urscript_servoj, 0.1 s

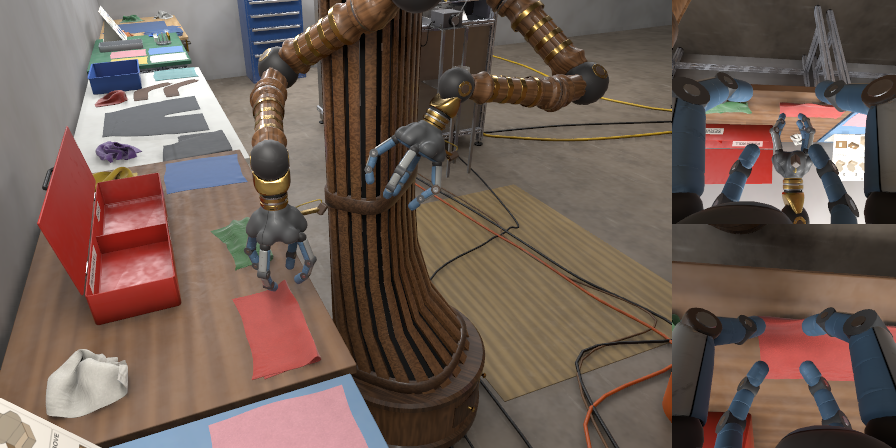R joints 12 -64 57 125 49 -81 28, -113 -552 920, 0 -1 -100, 10 -99 0, 65, tips 0 -42 179, 42 0 178, 0 42 179, -42 0 178. L joints -8 53 -105 125 48 -66 -39, 57 -295 1049, -36 -45 -82, 91 1 -40, 100, tips 0 60 179, 60 0 179, 0 -59 179, -59 0 179. Torso joints 532. Base. Camera 443 -1317 1599, -41 76 -51, 89 45 -3
servoj([0.2133, -1.1106, 0.9997, 2.1765, 0.8607, -1.4192, 0.4802]) # right
rq_move(171) # right
set_thumb([0.000, -0.042, 0.179]) # right
set_index([0.042, 0.000, 0.178]) # right
set_middle([0.000, 0.042, 0.179]) # right
set_ring([-0.042, 0.000, 0.178]) # right
servoj([-0.1387, 0.9166, -1.8243, 2.1818, 0.8306, -1.1466, -0.6781]) # left
rq_move(125) # left
set_thumb([0.000, 0.060, 0.179]) # left
set_index([0.060, 0.000, 0.179]) # left
set_middle([0.000, -0.059, 0.179]) # left
set_ring([-0.059, 0.000, 0.179]) # left
set_torso([0.532])
set_base([0.000, 0.000, 0.0000])

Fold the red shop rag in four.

servoj([0.2353, -1.1059, 0.9680, 2.1549, 0.8407, -1.3916, 0.5314]) # right
rq_move(172) # right
set_thumb([0.000, -0.041, 0.179]) # right
set_index([0.042, 0.000, 0.179]) # right
set_ring([-0.041, 0.000, 0.178]) # right
servoj([-0.1383, 0.9163, -1.8251, 2.1812, 0.8300, -1.1461, -0.6784]) # left
set_middle([0.000, -0.060, 0.179]) # left
set_ring([-0.060, 0.000, 0.179]) # left
set_base([0.000, 0.000, 0.0002])
